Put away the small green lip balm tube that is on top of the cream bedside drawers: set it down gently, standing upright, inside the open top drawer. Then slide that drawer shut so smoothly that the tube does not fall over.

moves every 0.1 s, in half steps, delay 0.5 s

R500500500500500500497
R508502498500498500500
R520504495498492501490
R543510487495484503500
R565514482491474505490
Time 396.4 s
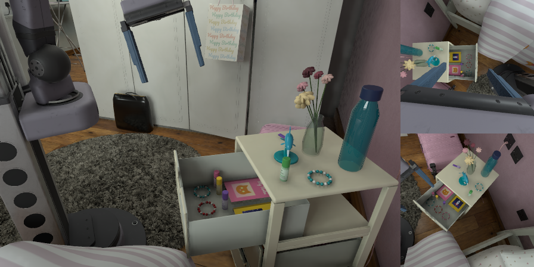C528 R483540402524593474403524496128e393465440

R581518477489468504500
R587520476489466504489
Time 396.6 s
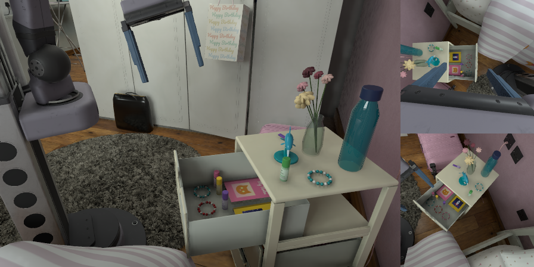C528 R484540401524593474403524495125e393465440

R589520475489464504500
R591520474489464504489
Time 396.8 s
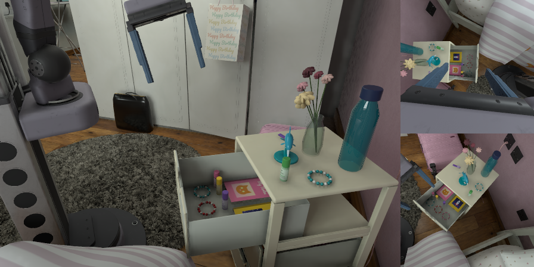C528 R488540400525593474403523489115e398465439

R591518474488464502500
R591518474488464502490
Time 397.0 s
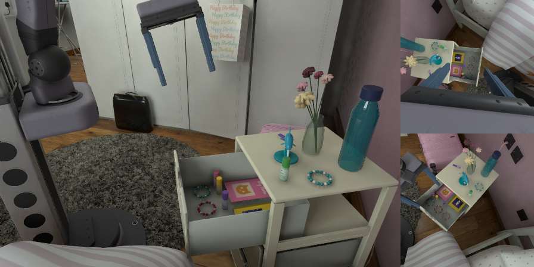C528 R497542398526593473405520477105e405466437

R591518474489464504500
R591520474489466504490
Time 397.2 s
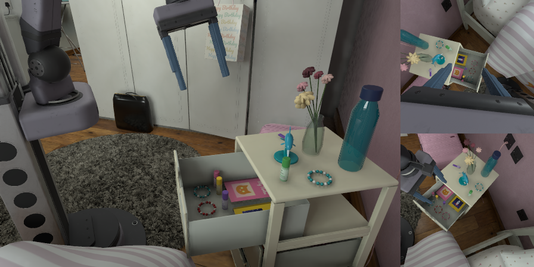C528 R507545395527592473408517463094e414469434

R589520475488466502500
R585518475488466502497
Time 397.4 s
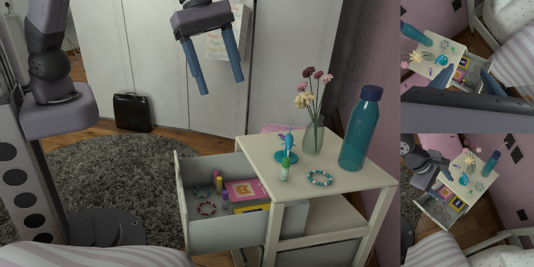C528 R517547392529592473414513451083e423472432

R569514480490472503500
R546510488494482501500
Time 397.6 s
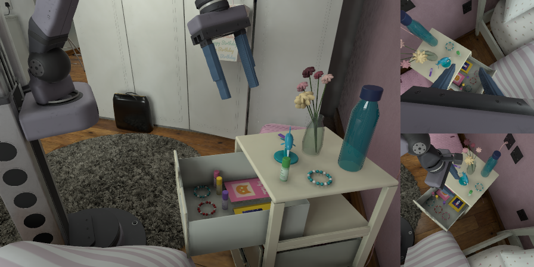C528 R527549390531591474422509439073e431477429

R524502493496490497500
R510498497
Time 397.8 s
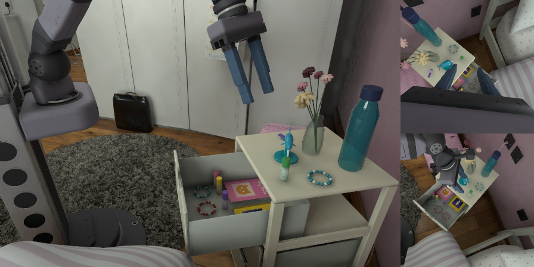C528 R536551387533591474430505429063e440484427

hold
hold
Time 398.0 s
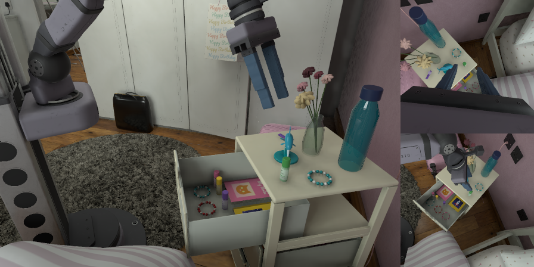C528 R544553385534591474438501421060e447492424

R500500500
R500504500
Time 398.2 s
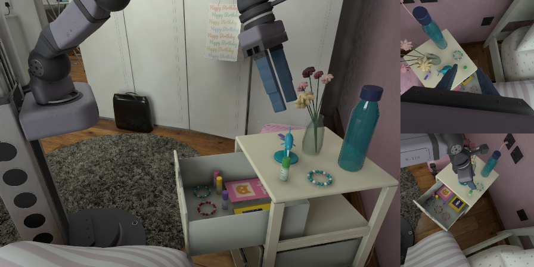C528 R547554384535590475441500419060e449494424

R500518500e503520501
R500534500e503540501
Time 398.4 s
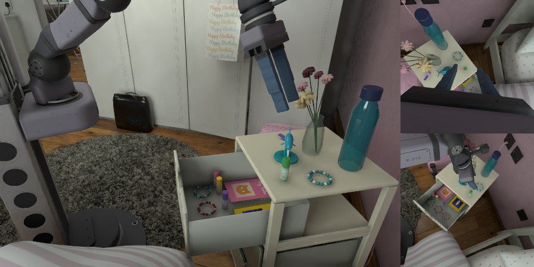C528 R547553384536590475442500418060e449495424

R500546500e503550501
R500552500e500546500
R500556500e500544500
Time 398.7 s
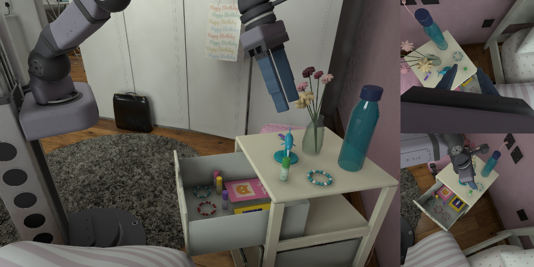C528 R547554384536590475442500419060e449495424

R500550500e500544500
R500544500e502544499
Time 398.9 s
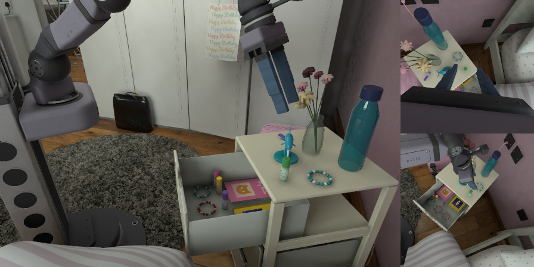C528 R547557384536590475442500419060e449499424

R500540500e502544499
R500532500e503546501
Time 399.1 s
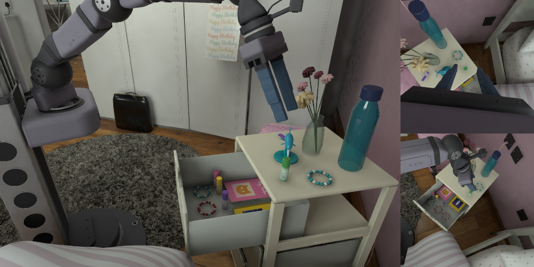C528 R548562384536590475442500419060e449504424

R498516501e504528500
hold
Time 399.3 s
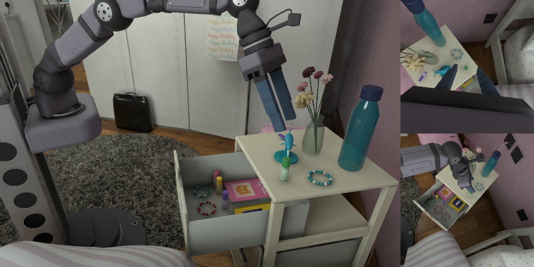C528 R548568384536590475442500419060e449509424

R500500500500500500500
hold
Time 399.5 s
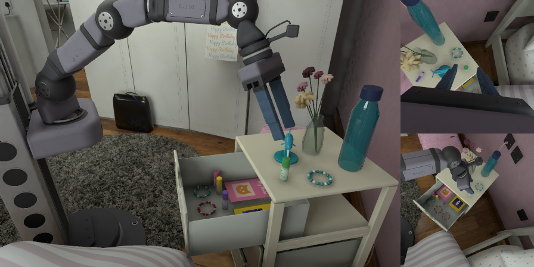C528 R548573384536590475442500419060e449514424

hold
R502512499500500500494
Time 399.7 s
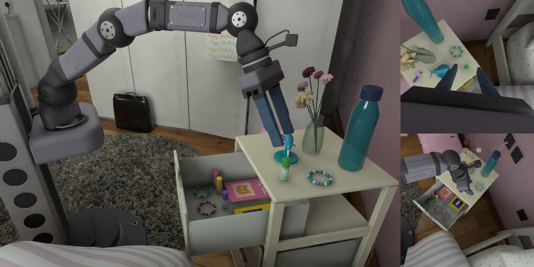C528 R548576384536590475442500419060e449518424

R504526500500500500484
R508542498
